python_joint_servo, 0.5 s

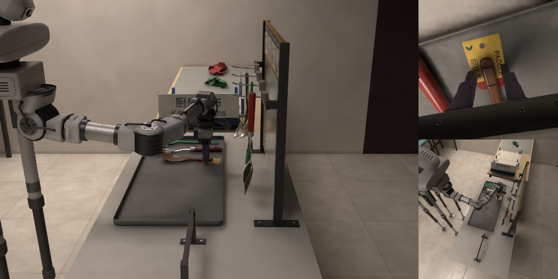R joints 13 82 -82 83 81 -98 -109, 757 273 21, 0 -1 -100, -4 -100 1, 39. Torso joints 622. Base. Camera 841 -1394 686, -4 94 -34, 100 4 -1
arm.servo_j([0.223, 1.433, -1.432, 1.444, 1.413, -1.704, -1.897])
arm.gripper.move(0.039)
torso.move(0.622)
base.move(0.000, 0.000, 0.000)

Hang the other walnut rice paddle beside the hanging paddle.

arm.servo_j([0.225, 1.440, -1.425, 1.450, 1.418, -1.712, -1.894])
arm.gripper.move(0.000)
